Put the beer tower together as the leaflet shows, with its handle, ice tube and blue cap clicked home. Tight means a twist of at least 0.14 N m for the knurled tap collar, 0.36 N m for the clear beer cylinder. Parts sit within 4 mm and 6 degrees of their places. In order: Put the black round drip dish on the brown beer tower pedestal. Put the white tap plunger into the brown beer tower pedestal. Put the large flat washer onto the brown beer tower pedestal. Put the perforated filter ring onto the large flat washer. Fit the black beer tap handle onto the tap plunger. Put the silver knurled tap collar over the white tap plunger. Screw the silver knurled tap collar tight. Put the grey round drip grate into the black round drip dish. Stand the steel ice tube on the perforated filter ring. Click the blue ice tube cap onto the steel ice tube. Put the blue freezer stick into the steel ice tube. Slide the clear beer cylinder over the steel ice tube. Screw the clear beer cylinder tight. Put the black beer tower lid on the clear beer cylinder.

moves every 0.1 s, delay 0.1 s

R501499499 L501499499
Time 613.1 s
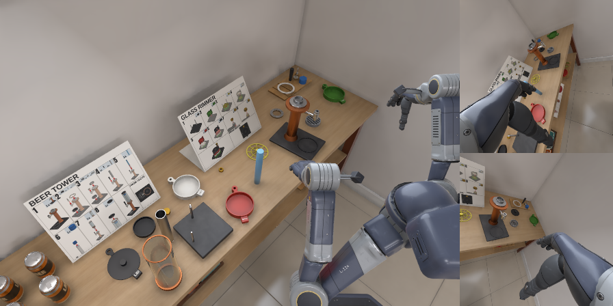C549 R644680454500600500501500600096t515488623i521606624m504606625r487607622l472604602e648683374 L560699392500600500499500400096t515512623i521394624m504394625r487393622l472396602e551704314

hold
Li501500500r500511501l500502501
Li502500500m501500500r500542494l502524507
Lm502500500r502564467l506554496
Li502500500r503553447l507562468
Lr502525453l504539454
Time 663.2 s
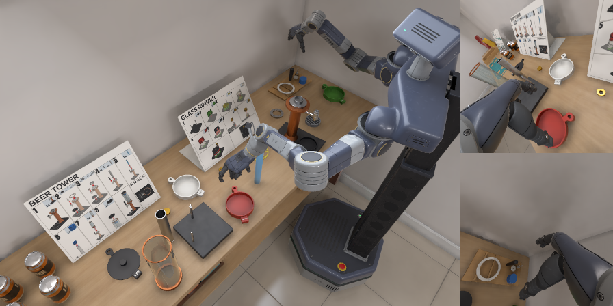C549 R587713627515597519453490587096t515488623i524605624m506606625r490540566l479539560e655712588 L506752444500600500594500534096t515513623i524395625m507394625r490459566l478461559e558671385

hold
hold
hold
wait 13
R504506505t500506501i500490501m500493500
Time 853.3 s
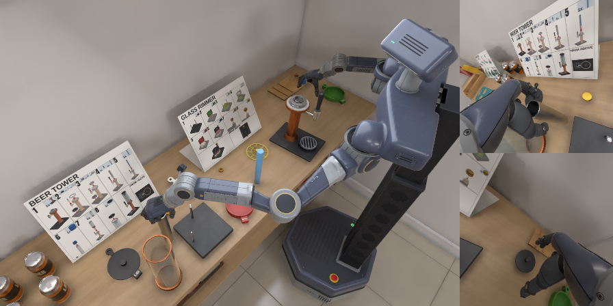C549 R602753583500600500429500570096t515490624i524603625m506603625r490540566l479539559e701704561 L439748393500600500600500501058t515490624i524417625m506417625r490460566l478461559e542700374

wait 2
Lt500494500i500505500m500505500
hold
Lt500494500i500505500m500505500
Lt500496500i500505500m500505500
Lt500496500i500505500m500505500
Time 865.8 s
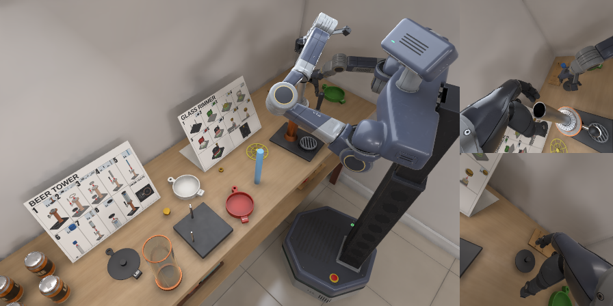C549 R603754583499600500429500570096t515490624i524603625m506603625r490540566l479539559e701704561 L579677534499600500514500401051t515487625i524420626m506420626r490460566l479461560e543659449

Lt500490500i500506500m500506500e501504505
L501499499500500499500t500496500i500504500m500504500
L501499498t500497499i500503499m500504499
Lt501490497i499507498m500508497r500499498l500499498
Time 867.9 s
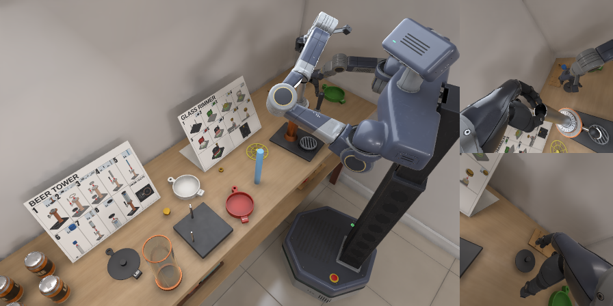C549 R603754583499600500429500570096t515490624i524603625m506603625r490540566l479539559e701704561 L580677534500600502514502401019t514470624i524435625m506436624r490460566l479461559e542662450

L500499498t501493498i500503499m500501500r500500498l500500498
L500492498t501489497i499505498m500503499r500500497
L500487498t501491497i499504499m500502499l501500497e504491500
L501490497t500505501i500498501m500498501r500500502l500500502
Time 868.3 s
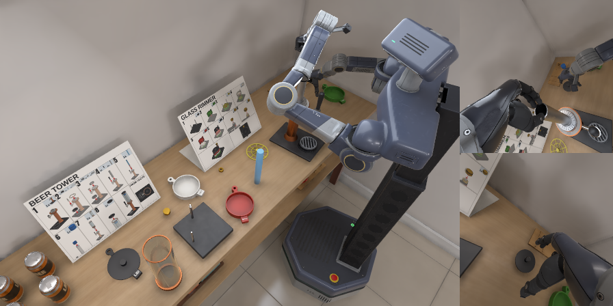C549 R602754583500600500429500570096t515490624i524603625m506603625r490540566l479539559e701704561 L579676535500600500514500401014t515466623i524438624m506437624r490460565l479461558e543661451

Lm500497502r500500502l500500502
hold
Lt500503501
hold
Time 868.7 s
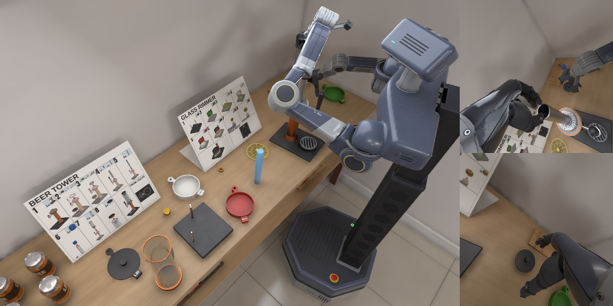C549 R603753583499600500429500570096t515490624i524603625m506603625r490540566l479539559e701704561 L579673534500600500514500401019t515470624i523436625m506436625r490460566l479461559e544659450

R501500501t500507500i500493500m500494500 L500498498
R502501509500501500500t500513500i500487500m500488500 L501492498
R504504520500503500500t500513500i500488500m500488500 L501487498e504500506
R505507531500505500500t500510500i500495500m500489500 L501487498e504503508
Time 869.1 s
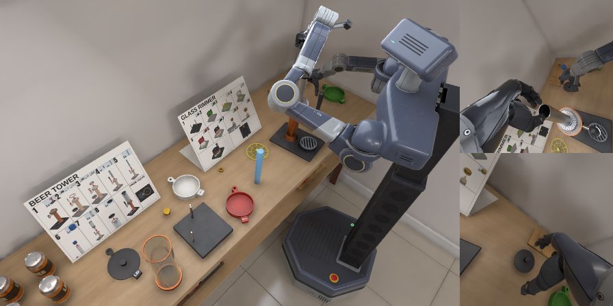C549 R603754585500600500429500571085t515497624i524596625m506598625r490540566l479539559e701704561 L579672534500600500514500401020t515471624i523436625m506436625r490460566l479461559e544658451

R506510539500507500500i500497500m500497500 L500491499e504502507
R506512545501508500500i500499500m500499500
R507512547501508500500t500504500i500498500m500499500e490503506
R507511547500508500500t501510500i500496501m500495500r500500498l500501499e488501508
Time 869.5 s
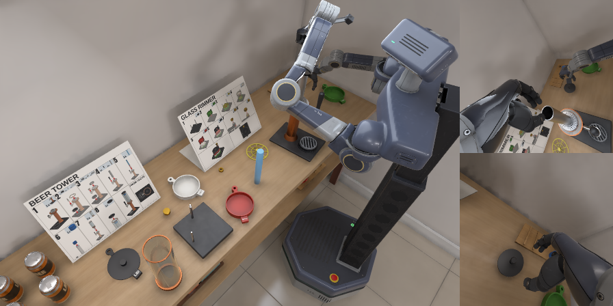C549 R605759602500600500436500577068t515507624i524589625m506589625r490540566l479539559e699705563 L579668534500600500514500401020t515471624i523436625m506436625r490460566l479461559e545659453

R508510548501508500500t500501500i500499500m500499500r500500501l500501500e486501509
R508511548501508500500t500498500i500498500m500499500r500500501e483503510
R507512548501509500500l500500501e480503511 L501499498
R507513548501509500500t500497500e477504511
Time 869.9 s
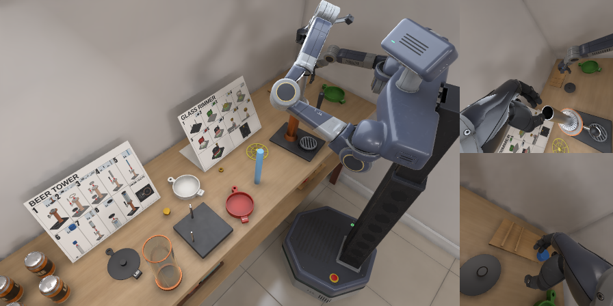C549 R608764624500600500446501584062t515510624i524587626m506587625r490540566l478540559e693705566 L579668534500600500514500401020t515471624i523436625m506436625r490460566l479461559e545659453

R507513546501508500500e476505510
R506511541501507500500e476503510
R505509533501506500500e477502509
R504508522501504500500e482503506
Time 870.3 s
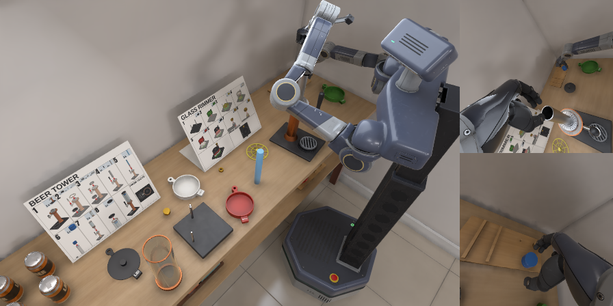C549 R611770645500600499457501590064t515508624i524586626m506587625r490540566l478539560e683707571 L579668534500600500514500401020t515471624i523436625m506436625r490460566l479461559e545659453

R502507511501503500500e488503503
R501503504
R501500500
hold
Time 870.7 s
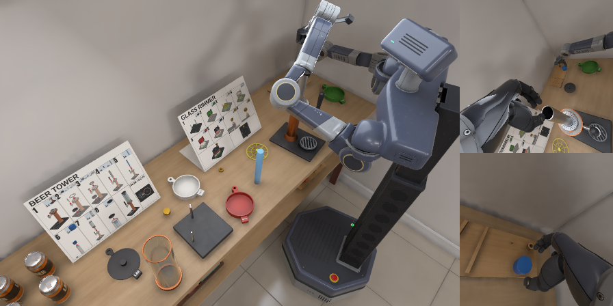C549 R612773652500600500461500592064t515508624i524586626m506587625r490540566l478539560e678707573 L579668534500600500514500401020t515471624i523436625m506436625r490460566l479461559e545659453

hold
hold
hold
R500499498
R500498498
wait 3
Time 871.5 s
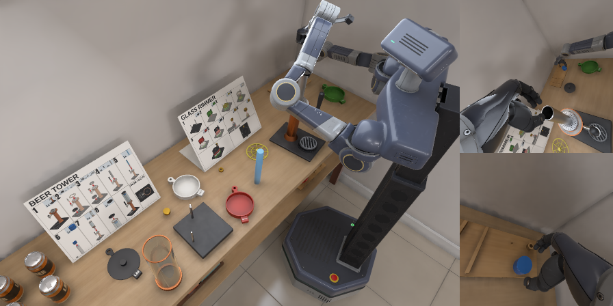C549 R612773652500600500461500592064t515508624i524586626m506587625r490540566l478539560e678707573 L579668534500600500514500401020t515471624i523436625m506436625r490460566l479461559e545659453

R499508499
R498518499500499501500
R498523499
R499522499
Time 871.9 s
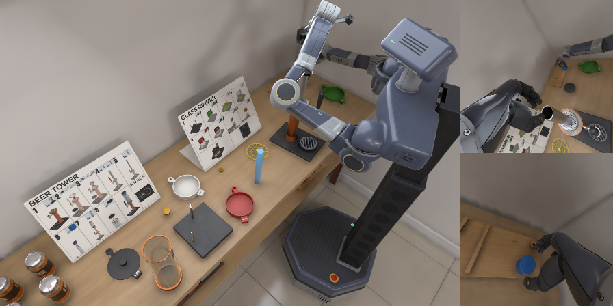C549 R611779652500600500461500592064t515508624i524586626m506587625r490540566l478539560e677710572 L579668534500600500514500401020t515471624i523436625m506436625r490460566l479461559e545659453

R500518498
R500514498
R500507499
hold
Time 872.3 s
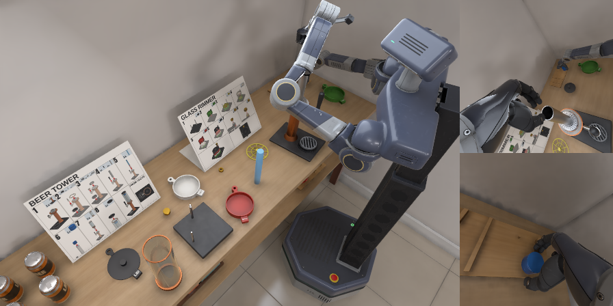C549 R611787652500600500460500592064t515508624i524586626m506587625r490540566l478539560e674714571 L579668534500600500514500401020t515471624i523436625m506436625r490460566l479461559e545659453

hold
R501499498
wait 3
Rt500505500i500495500m500495500
hold
Ri500495500m500495500
Rt500504500i500495500m500495500
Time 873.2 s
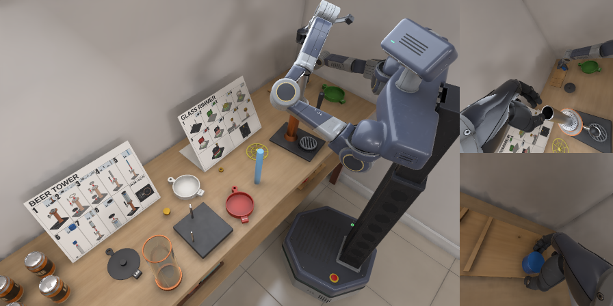C549 R611787652500600500461500592058t515511624i524583626m506583625r490540566l478539560e673714571 L579668534500600500514500401020t515471624i523436625m506436625r490460566l479461559e545659453

Rt500504500i500495500m500495500
Rt500504500i500495500m500495500
Rt500504500i500495500m500495500
Rt500504500i500495500m500495500
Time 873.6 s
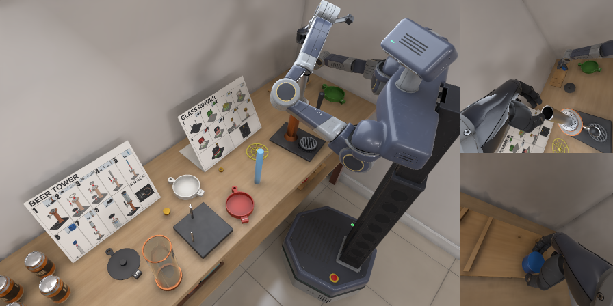C549 R611787652500600500461500592047t515515624i524577626m506578625r490540566l478539560e673714571 L579668534500600500514500401020t515471624i523436625m506436625r490460566l479461559e545659453

Rt500504500i500494500m500495500
Rt499500500i500494500m500495500
Rt500501500i500499500m500499500
Rt501518497i499493498m500494498r500500498l501500499
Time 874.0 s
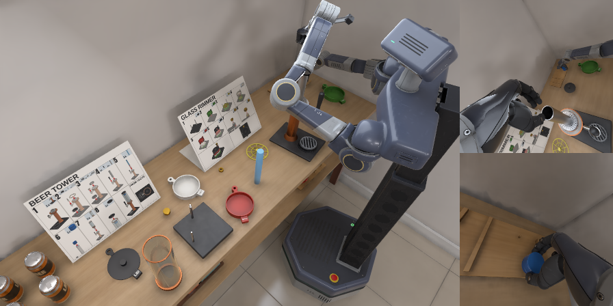C549 R611787652500600500461500592041t515517625i524572626m506573626r490540566l478539560e673714571 L579668534500600500514500401020t515471624i523436625m506436625r490460566l479461559e545659453

Rt503534490i498486496m500487495r500500497l501500497
Rt505543484i498480494m499481492
Ri497479494r500500497
Rt505541484i497477493m499478491r500500497l501500498
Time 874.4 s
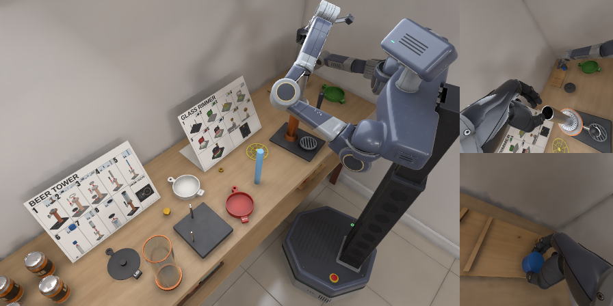C549 R611787652500600500461500592037t515520624i524572625m506572625r490540564l479539557e673714571 L579668534500600500514500401020t515471624i523436625m506436625r490460566l479461559e545659453

Rl501501498
Rm500479492r500500497l501501498
Rt504541484l500500498
R500495499r500501497l500500498
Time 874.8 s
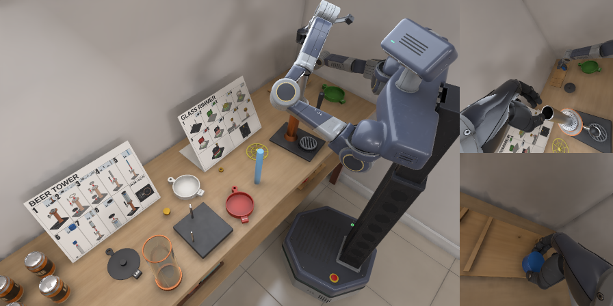C549 R611787652500600500461500592036t516521624i524572625m505572625r490540560l479540555e673714571 L579668534500600500514500401020t515471624i523436625m506436625r490460566l479461559e545659453

R500489499e501493503
R501483499r500501497l500501498
R501480498
R500481498
